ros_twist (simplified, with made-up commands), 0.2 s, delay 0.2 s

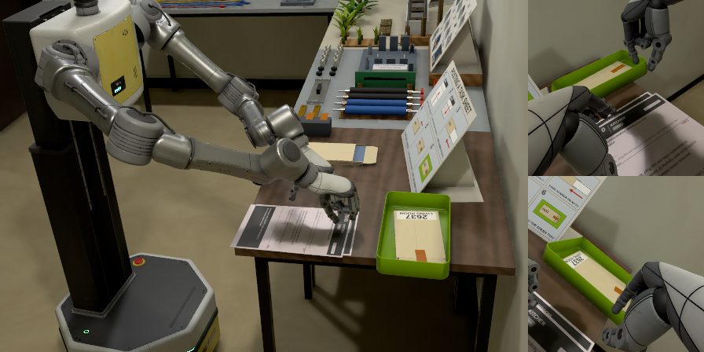R 813 -231 109, 15 8 -99, 96 24 16, 12, tips 15 31 134, 16 70 135, 7 47 80, -11 44 71. L 707 -110 65, -3 -30 -95, -99 11 0, 104, tips 8 15 131, 25 -115 134, 7 -118 133, -12 -118 128. Base. Camera 1086 -1551 1000, -29 82 -49, 95 30 -7

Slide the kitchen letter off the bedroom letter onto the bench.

right_twist: {linear: {x: 0.011, y: 0.007, z: -0.126}, angular: {x: 0.07, y: -0.05, z: -0.07}}
right_gripper: {position: 0.012}
right_thumb: {thumb_x: 0.000, thumb_y: 0.000, thumb_z: 0.000}
right_index: {index_x: 0.000, index_y: 0.000, index_z: 0.000}
right_middle: {middle_x: 0.000, middle_y: 0.000, middle_z: 0.000}
right_ring: {ring_x: 0.000, ring_y: 0.000, ring_z: 0.000}
left_twist: {linear: {x: -0.004, y: -0.001, z: -0.015}, angular: {x: 0.00, y: 0.00, z: 0.00}}
left_gripper: {position: 0.104}
left_thumb: {thumb_x: -0.005, thumb_y: 0.027, thumb_z: -0.024}
left_index: {index_x: 0.000, index_y: -0.039, index_z: -0.038}
left_middle: {middle_x: 0.000, middle_y: -0.035, middle_z: -0.030}
left_ring: {ring_x: 0.000, ring_y: -0.029, ring_z: -0.026}
cmd_vel: {linear: {x: 0.000, y: 0.000}, angular: {z: 0.00}}
